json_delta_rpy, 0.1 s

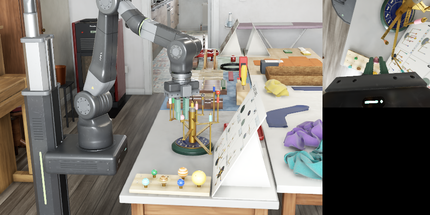R 445 -273 969, -1 0 -100, 87 50 -1, 16. Camera 566 -1750 1435, -12 95 -28, 99 12 -2

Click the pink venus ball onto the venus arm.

{"arm": {"position": {"x": 7.1, "y": 19.2, "z": 12.2}, "grip": 0.00}}
